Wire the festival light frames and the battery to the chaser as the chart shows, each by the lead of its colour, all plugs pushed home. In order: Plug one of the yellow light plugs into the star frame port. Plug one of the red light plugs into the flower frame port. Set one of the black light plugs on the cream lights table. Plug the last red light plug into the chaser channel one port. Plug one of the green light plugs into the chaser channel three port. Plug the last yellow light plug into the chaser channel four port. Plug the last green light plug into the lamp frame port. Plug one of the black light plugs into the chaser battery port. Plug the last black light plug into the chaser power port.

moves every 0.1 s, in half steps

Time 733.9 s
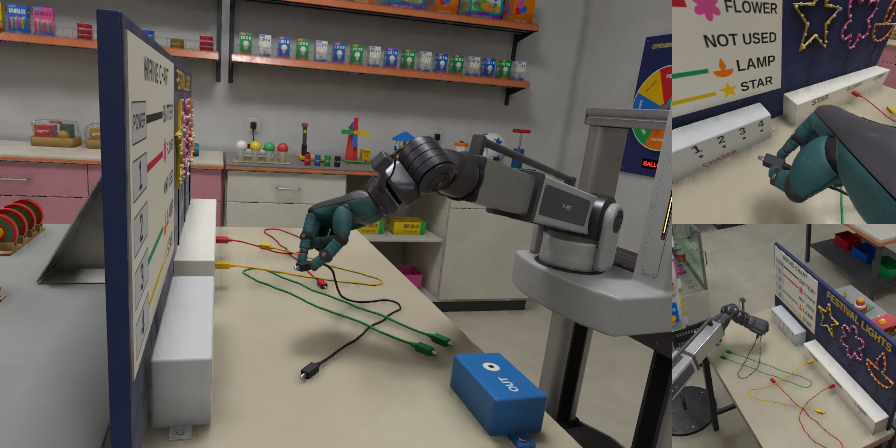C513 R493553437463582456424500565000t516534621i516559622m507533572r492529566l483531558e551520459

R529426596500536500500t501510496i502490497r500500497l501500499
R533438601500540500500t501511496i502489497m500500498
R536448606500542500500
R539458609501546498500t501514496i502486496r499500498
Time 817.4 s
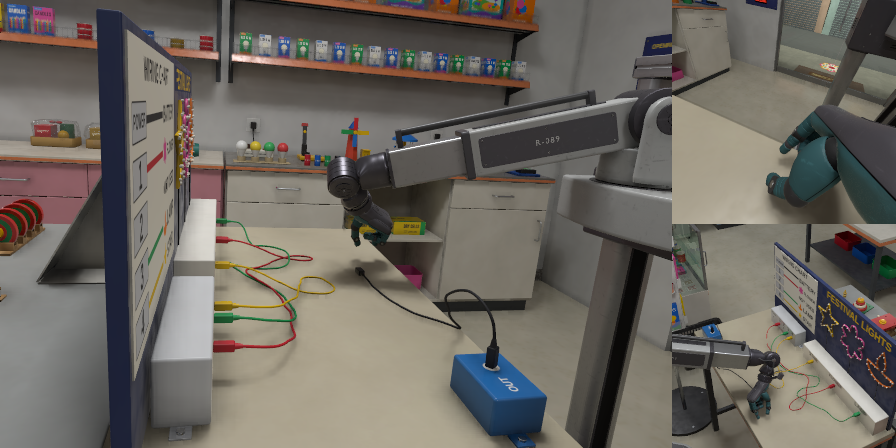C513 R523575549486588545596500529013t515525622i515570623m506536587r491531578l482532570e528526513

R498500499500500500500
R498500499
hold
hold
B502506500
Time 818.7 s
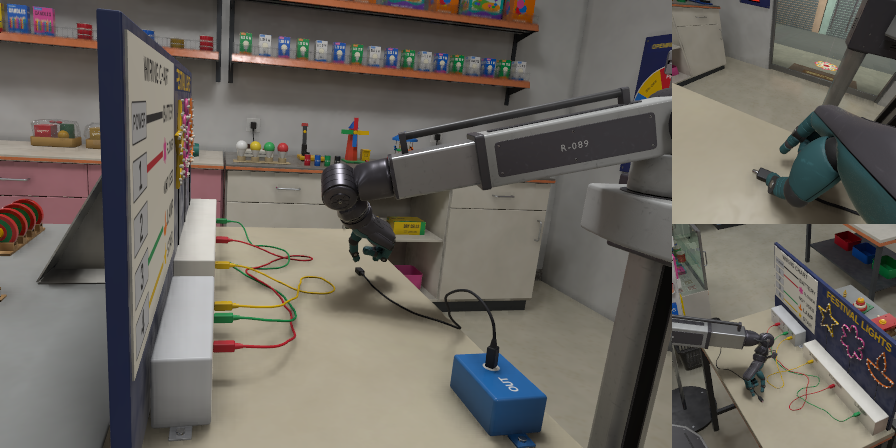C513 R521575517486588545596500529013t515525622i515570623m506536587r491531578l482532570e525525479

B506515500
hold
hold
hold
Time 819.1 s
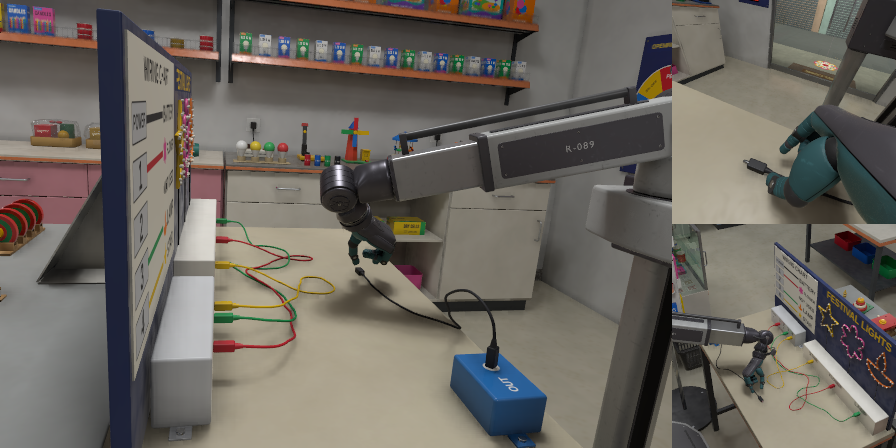C513 R521576511486588545596500529013t515525622i515570623m506536587r491531578l482532570e525526476

hold
R498500494
R498500492
hold
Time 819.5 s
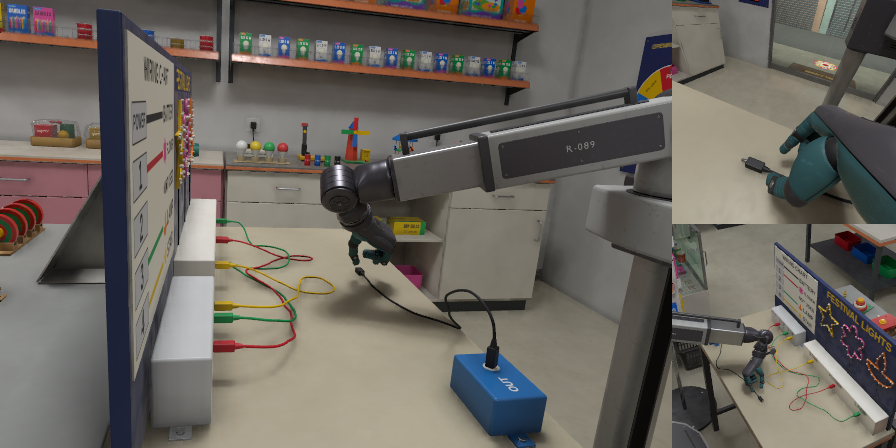C513 R521575510486588545596500529013t515525622i515570623m506536587r491531578l482532570e525525475

hold
hold
R497510511t500502500i500497500
R494522523t501507498i501492499m500500498r500500498l501500499
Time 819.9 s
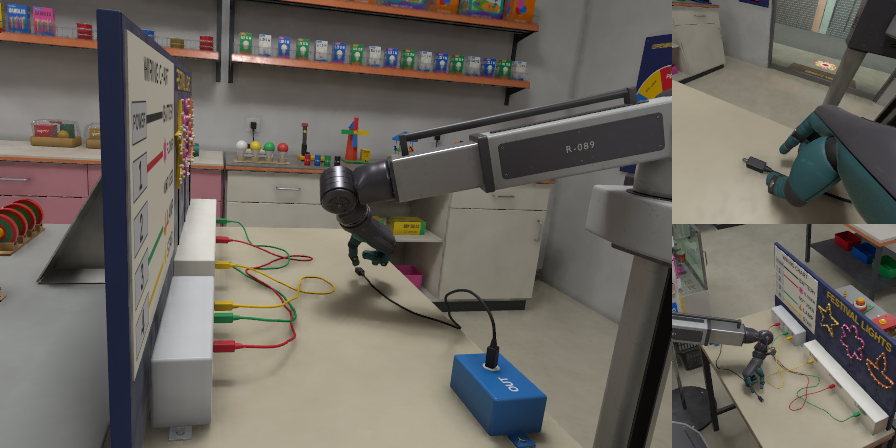C513 R520577512486588545596500529011t515526622i515569623m506536587r491531578l482532570e525526475

R491532527t500502500i500498500m500501500r499500500l500501501
R491532526t501506498i501494499m500500498r500500498l501500499
R493528521t500498501i500502500m500500501r500500501l500501501
R496522514t500499500i500501500
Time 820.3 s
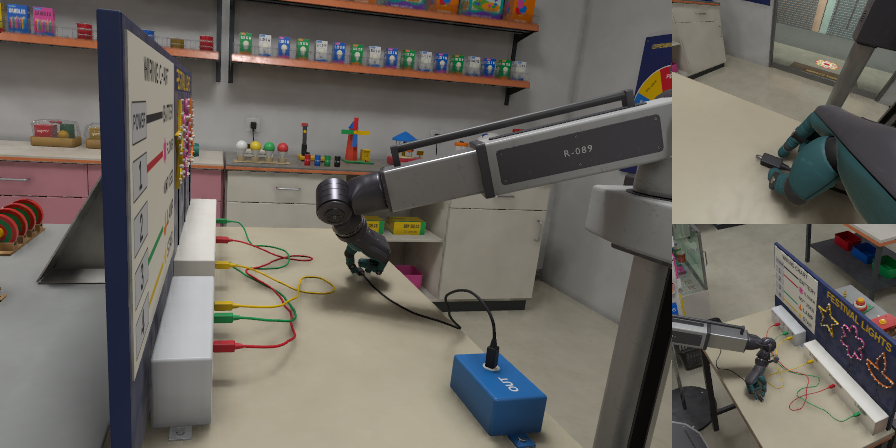C513 R519583517486588545596500529006t516530621i516565622m506536586r491531578l482532570e523532480

R497512505t500502500i500498500m500499500r500500499
R498506501t500509497i501490498m500498496r500499496l501499497
Rl502499496
Rt500511497i502490498m500498496r500499496
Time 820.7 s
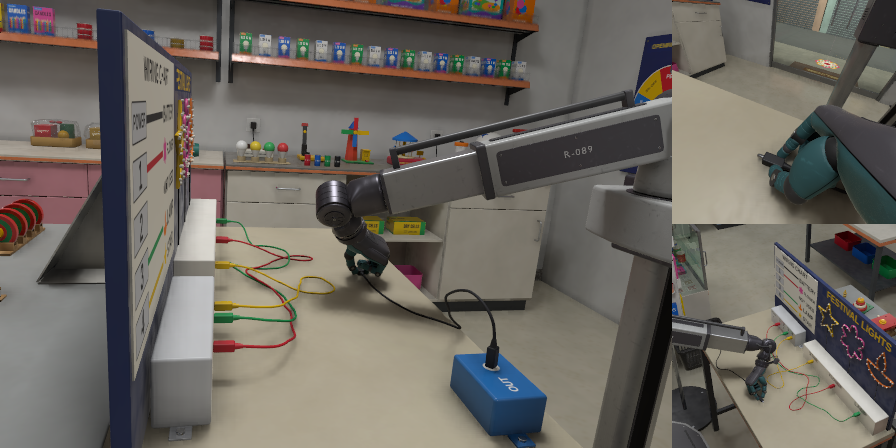C513 R519584517486588545596500529000t517534620i516559621m506534583r492530575l483532567e523533480

Ri501492498m500498496r500499496l502500496
Ri501492498m500499496r500499496l501499496
R498498501t500513497i502488497m500499496r500499496l501499496
R498488499m500499496r500499496l501499496
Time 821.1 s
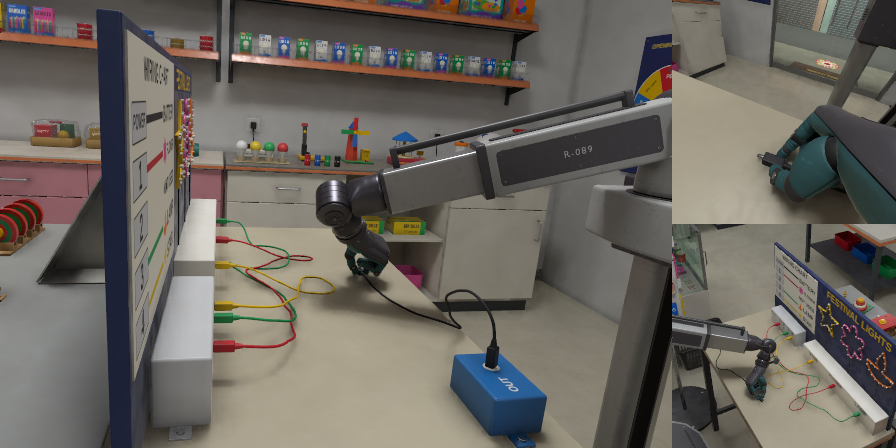C513 R519583517486588545596500529000t516535621i517559622m506533578r492529571l483531562e523533480

R499476496t500511497i502489497m501499496r500499496l501500496
R500466494t500507498i500494498m501499496r500499496
R501466496t501506498i500496499m500500497r500499496
R501472496r500500497
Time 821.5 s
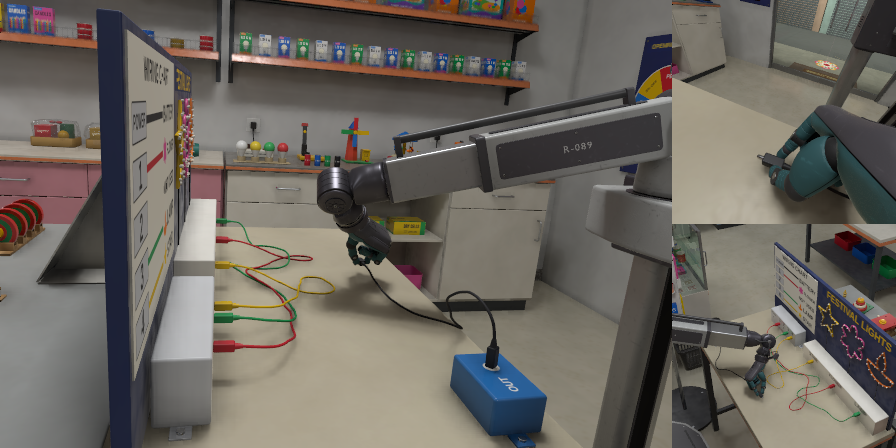C513 R519577516486588545596500529000t516534621i516559622m507532574r492528567l484531558e523527480

R499484498m500501499l500500501
R499494498502500499500
hold
hold
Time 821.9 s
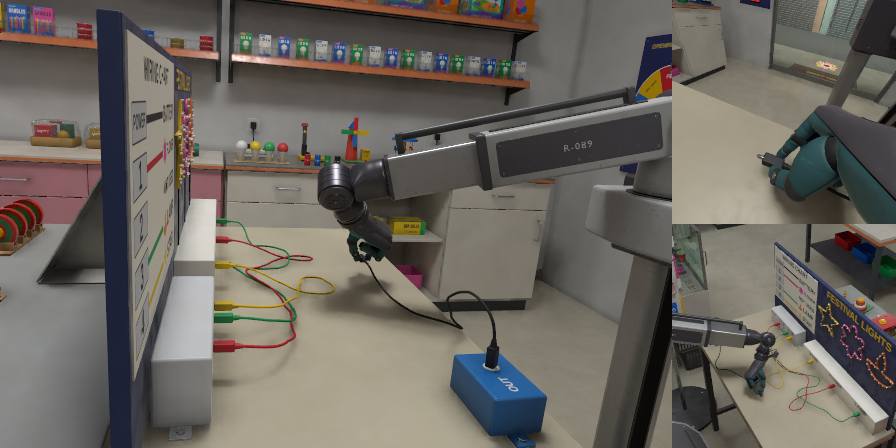C513 R519575516486588545596500529000t516534621i516559622m507533573r492528567l483531558e524526479

R498500501
R495494491500496500500
R492486473500490500500
R488476449502482499500
R481470426502474499500
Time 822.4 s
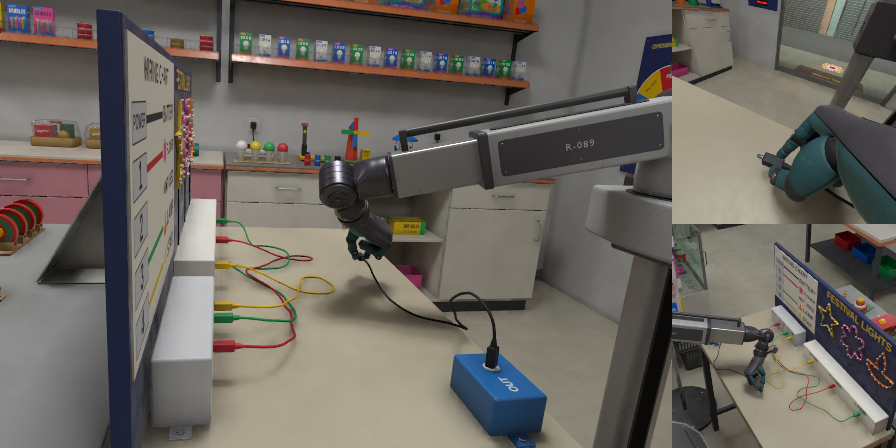C513 R518573512484588545594500534000t516534621i516559622m507533573r492528567l483531558e525523473

R476470409501466502500
R474472395501462502500t502508498i501495499r500501498
R472478385501458502500t502510497i501493498m500500499
R471486383498458501500t502512496i501491498m500500498r500500497l500501500
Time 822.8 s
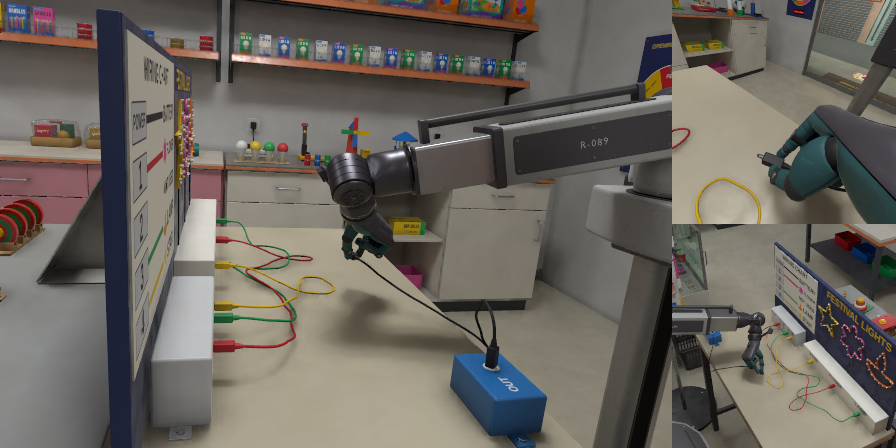C513 R512567489471587539581500559000t517535621i516560622m507533573r492529567l483531558e530518453

R471494382498458501500t501512496i501489497r500500497l500500499
R469498382498458501500t501513495i502487496m500500498
R469500382498458501500i502486496r500500497
R469502384499458502500
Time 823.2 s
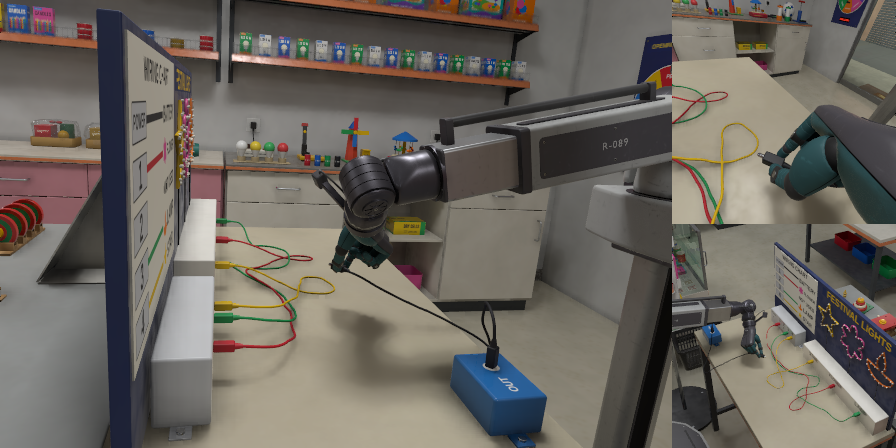C513 R506566464461588528559501580000t517536621i516560622m507533571r492529565l483531557e534517432

R469504382499458502500
R471504382498458501500
R471504383498458501500
R471504383499458502500
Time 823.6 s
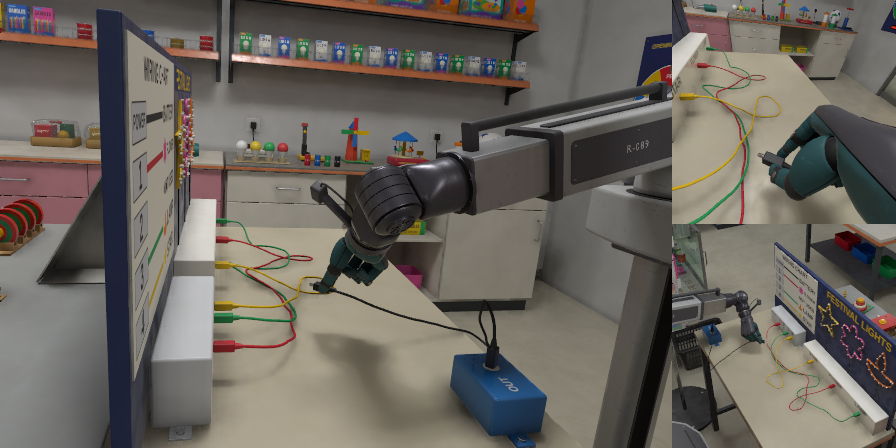C513 R500566439453587515533501594000t517536621i516560622m507533570r492529564l483530557e538518414

R469506384499458502500
R471506383499458502500
R471506383501458502500
R471508383501460502500
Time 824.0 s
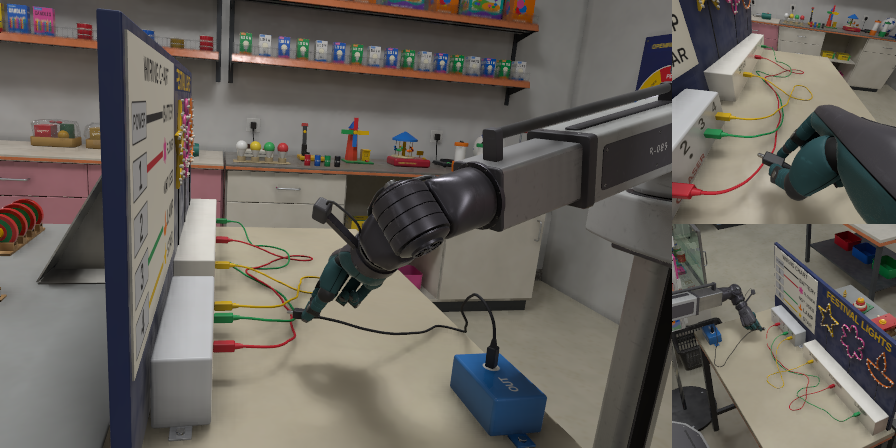C513 R495567417450587503507501600000t517536621i516560622m507533570r492529564l483530557e541519398

R470512388501462502500
R470514400499466502500
R464520423499472502500
R454526449499482502500
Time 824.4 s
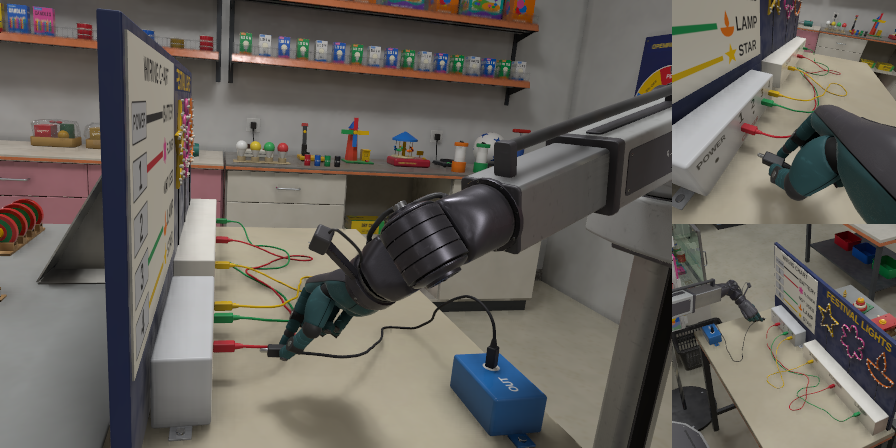C513 R488570392450586490480499598000t517536621i516560622m507533570r492529564l483530557e540523385

R455526473
R461520488
R474514497t502511496i502489497m500500499
Rt501507498i501494499
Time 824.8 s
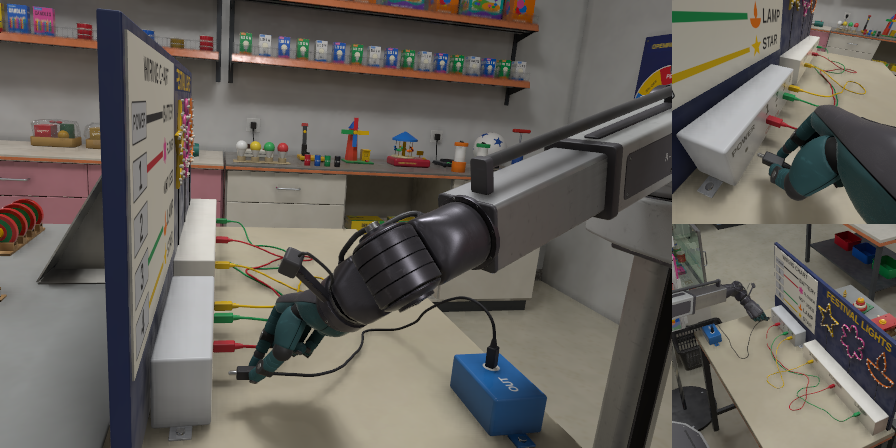C513 R480574388450586488477500597000t517536621i516560622m507533570r492529564l483530557e534527381

Rt501505498i501495499m500500501r499501499l501501501
Rt500505498m500500502r499501500l501500502
Rm500500503r499501501l501500503
hold
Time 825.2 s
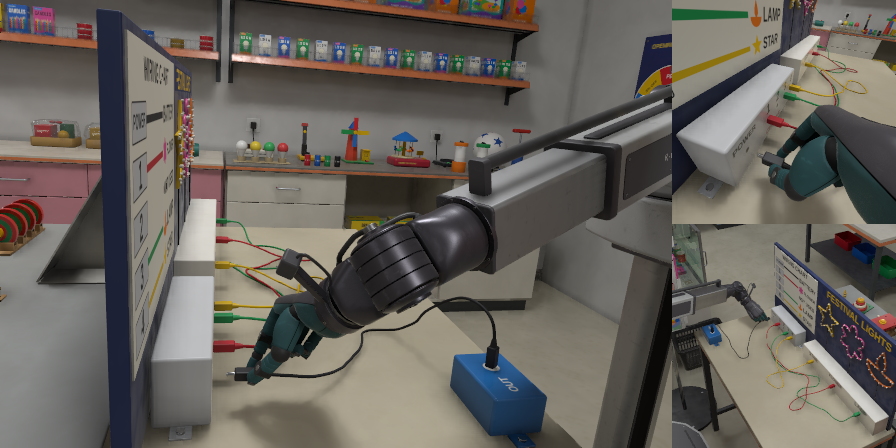C513 R480575388450586488477500597000t517535621i516560622m507533572r492529565l483531558e534527382

R496500501500498500500
R486500502501496498500
R477500500501496496500
R477500498
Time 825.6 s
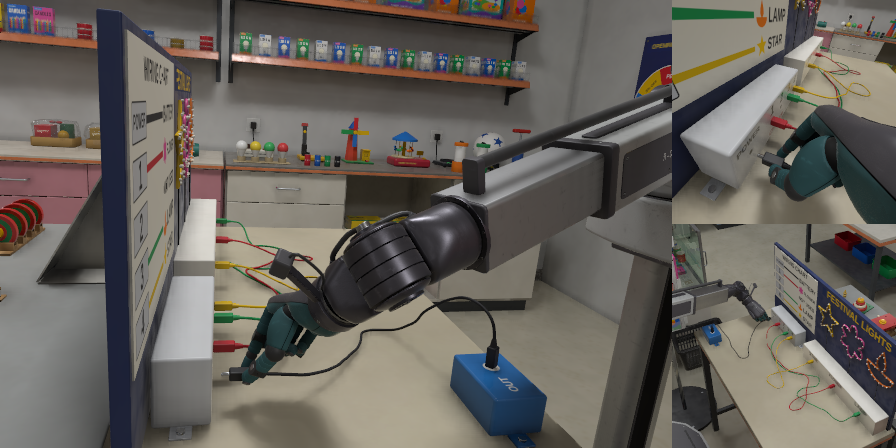C513 R478575388451586488475500597000t517535621i516560622m507533573r492530566l483531559e531527382

R483500499
R489498499
R493498498500502500500
R493500498500504500500
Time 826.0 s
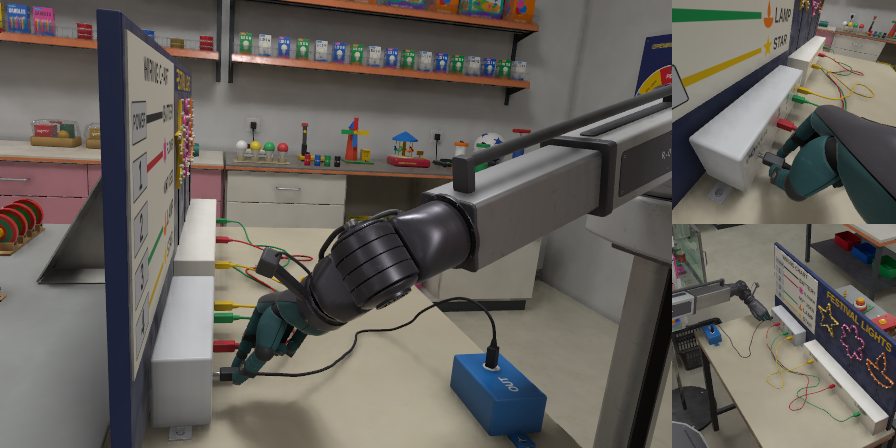C513 R475575387452587488475500597000t516535621i516560622m507533573r492530566l483531559e529526381

R491502498t502508497i501494498
Rt502509497i501492498m500500499r500500498l501500500
Rt502510496i501490497m500500498r500500497
Rt503511496i502488497l500500499
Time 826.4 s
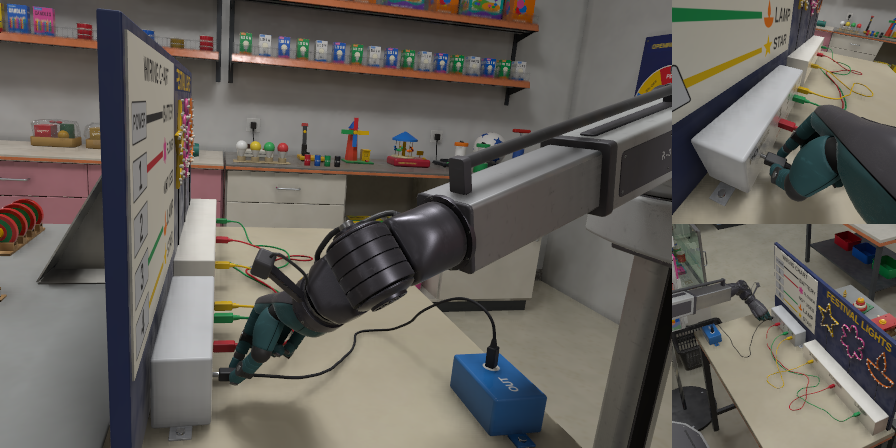C513 R475575387451587488476500597000t516536621i516560622m507533572r492529566l483531558e528527380

Rt503512495i502486496m500500498
Rt502513495
hold
hold
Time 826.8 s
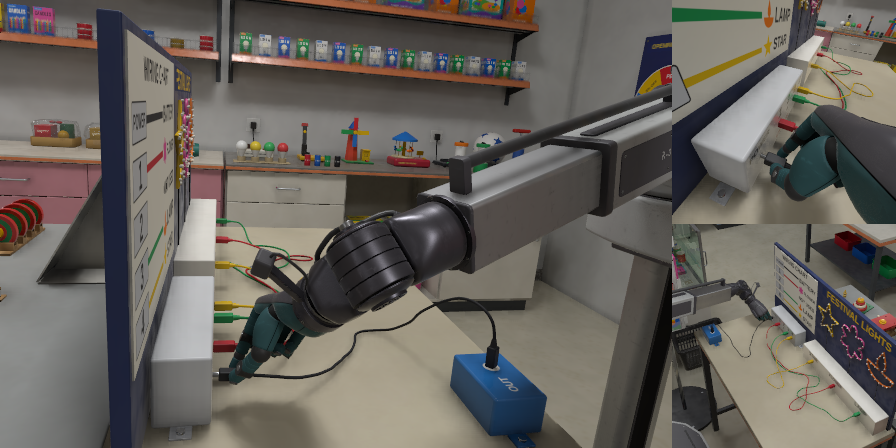C513 R475575387451587488476500597000t516537620i516560622m507533570r492529564l482531557e528527380

hold
R498500501
hold
hold
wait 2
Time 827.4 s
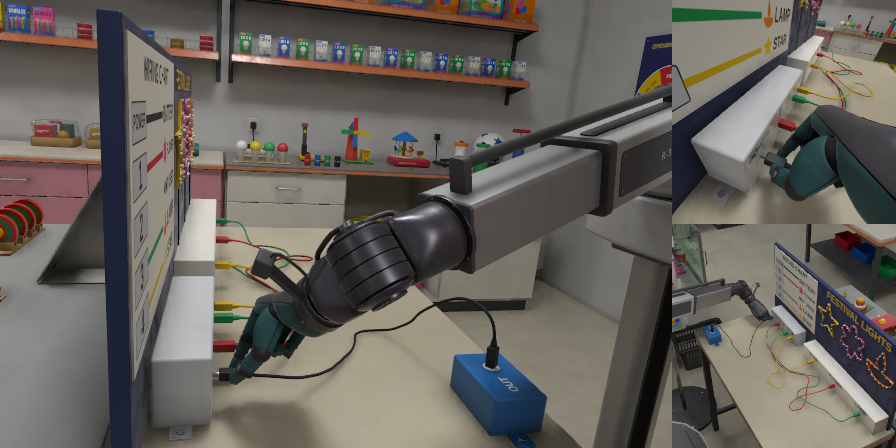C513 R475575387451587488476500597000t517537621i516560622m507533570r492529564l482531557e528527380

R496498499502504491500t503516493i503482494l501500501
R493496498502508487500t505527486i506471487m500500501
R491496496501508489500t505534480i507464482
R491500498501506496500
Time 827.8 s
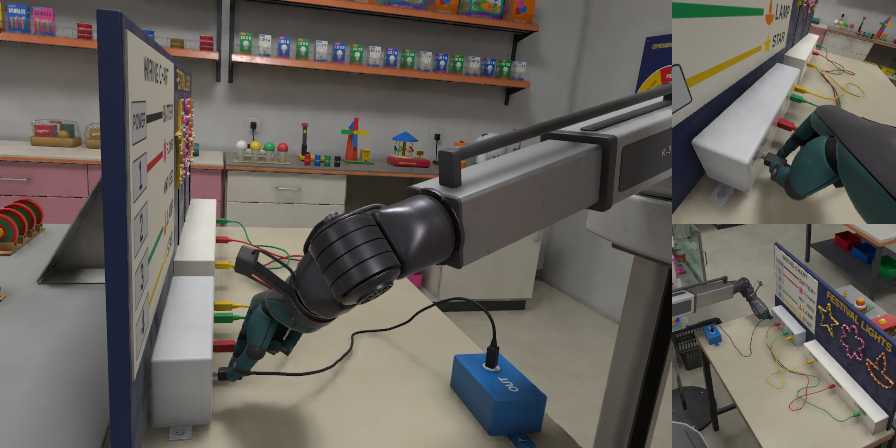C513 R474574386457590492481500598000t518539620i516558621m507533571r492529564l483531557e524525378

R491502496500506500500i507465482m500500499l501500500
R488502495500508500500i508464481
R486502494500510500500
R484502494500510500500
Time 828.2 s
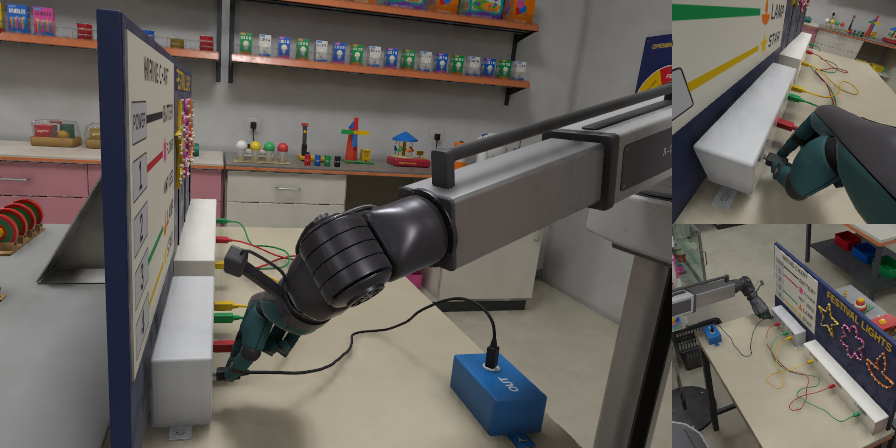C513 R474574386456590495487500599000t516540619i516560622m507533570r492529564l483530557e522525376

R481504493500508500500
R479504493
R484504496500502500500
hold
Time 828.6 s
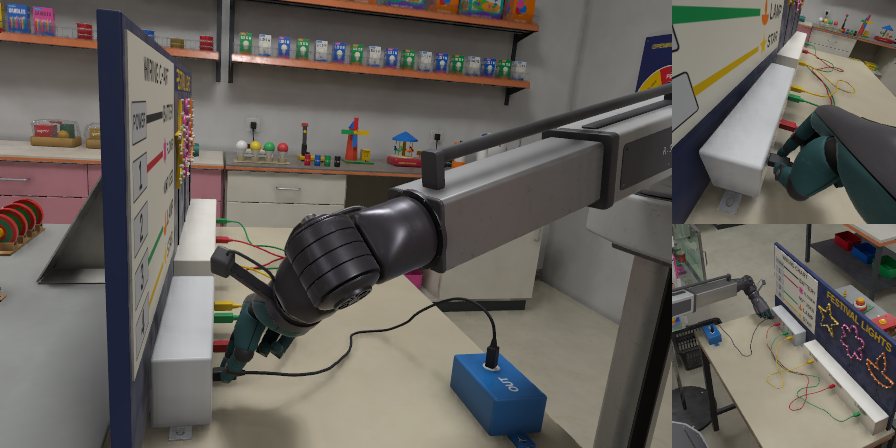C513 R472574386456590497491499600000t513540619i516561622m507533570r492529564l483530557e519525374

R496504499498494501500t510530482i508462481
R501502502498490501500
R503502503500488500500
R504502505500490500500
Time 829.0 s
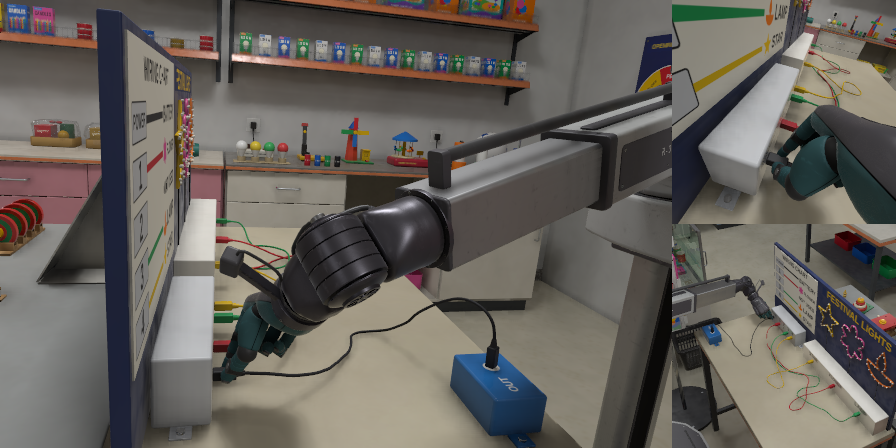C513 R472574386456590493484500599000t516539620i516561622m507533570r492529564l483530557e521525376

Rt508529484i507465484r500499498
Rt507530482i508463481
R501500502t507532481i508461480
hold
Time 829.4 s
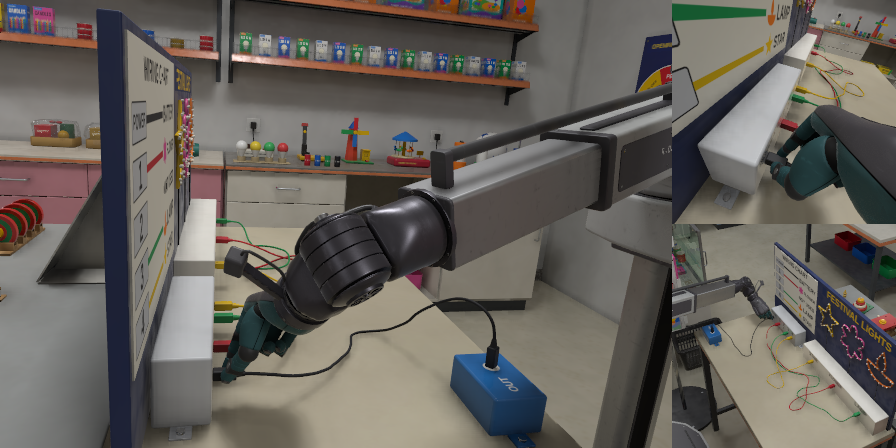C513 R473574386456590493483500599000t517538620i516560622m507533570r492529563l483530557e522525377

Rt505525487i506470487r500500499
R496500501t502509496i502489497r499500500
R494500502t500499500i500501500r499500500l500500501
R494500502r500500499l500500501
Rr500500499l501500500
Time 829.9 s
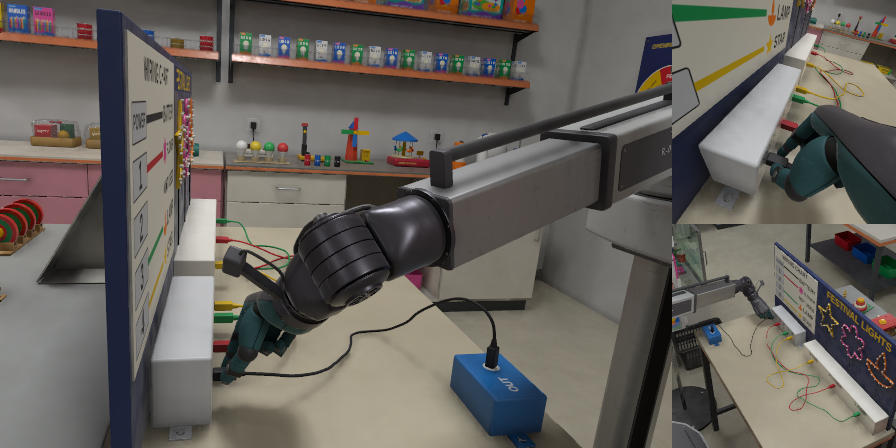C513 R472574386456590493483500599000t516536621i516562622m507533570r492529564l482530557e521525377

Rt501500500i499500500l501500500
Rt501498499i500502500
Rt500492500i499507501m500500504r500500503l500500503
Rt500488501i500509501m500501505l500501508
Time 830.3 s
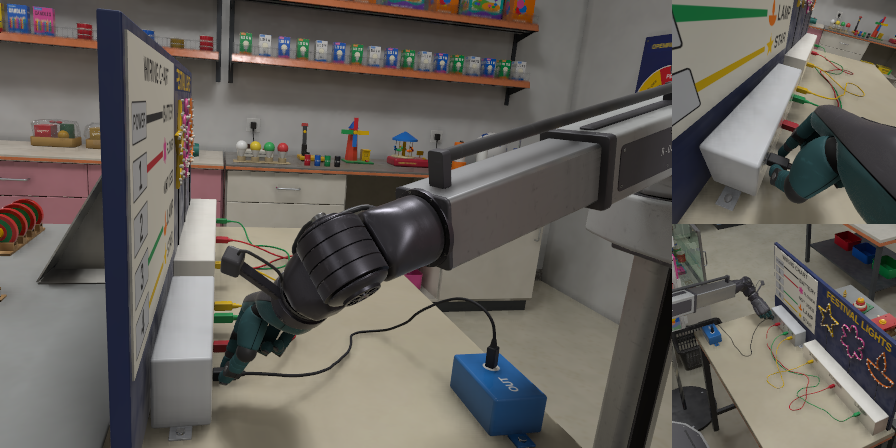C513 R472574386456590493483500599000t516533620i516565622m507533571r492529564l482530557e521525377

Rt499491501i499506500m499502511r499501509l500501507
R502496501t499496501i500501500m499501506r499501506l500502507
R511482503m499500507l500501506
R524466506m500501506r500501503l500501504
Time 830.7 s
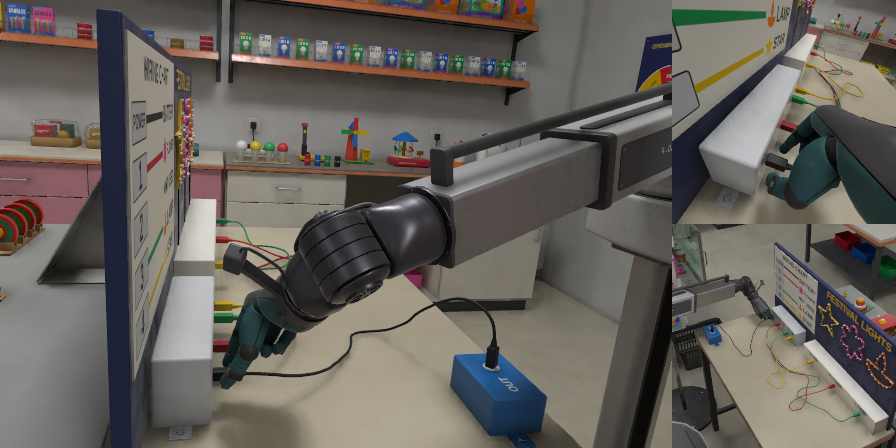C513 R473573386456590493483500599012t515525622i515570623m506534580r492530573l482531566e522523377

R541454511500498500500r500501503
R556446515r500501503l501501502
R567440523m500501502r500501503l501501502
R570436528m500501502
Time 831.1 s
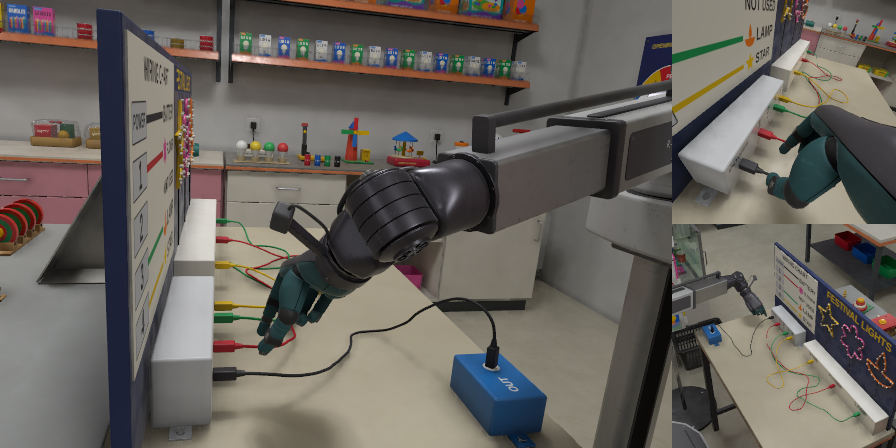C513 R484562389456590492482500598013t515525622i515570623m507535585r492531576l482532568e534514381

R565440530l500500502
R556448528
R544456523
R536464517
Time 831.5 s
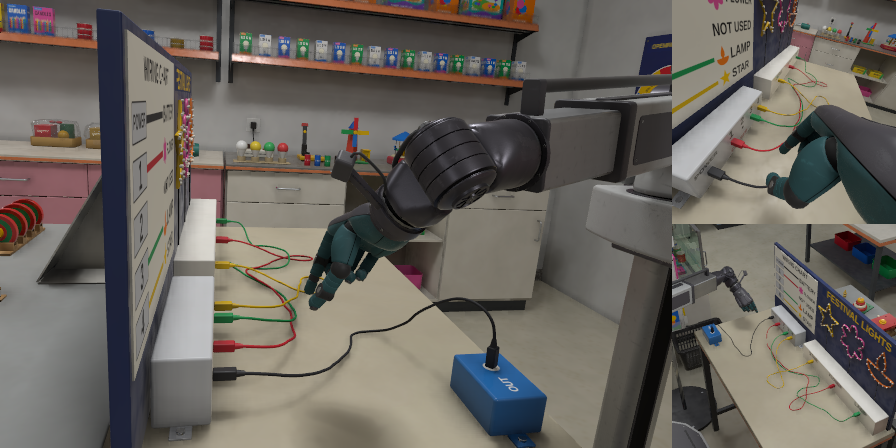C513 R496551394456590492482500598013t515525622i515570623m507536587r492531578l482532570e546504387

R524474512
R515484510
R506492507
hold
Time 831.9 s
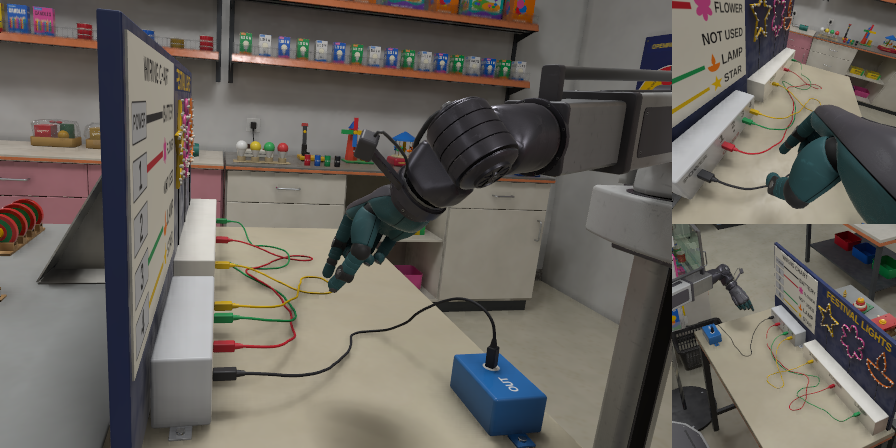C513 R501546396456590492482500598013t515525622i515570623m507536587r492531578l482532570e550500389

hold
hold
hold
hold
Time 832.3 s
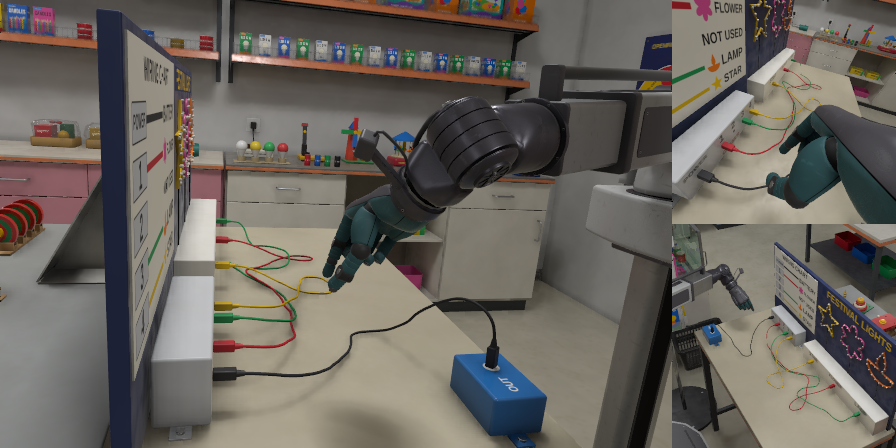C513 R501546396456590492482500598013t515525622i515570623m507536587r492531578l482532570e550500388

hold
hold
hold
hold
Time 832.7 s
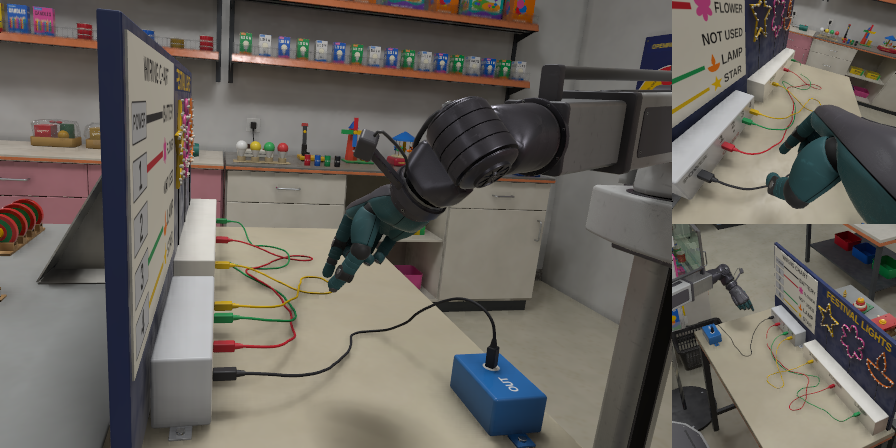C513 R501546396456590492482500598013t515525622i515570623m507536587r492531578l482532570e550500388

done
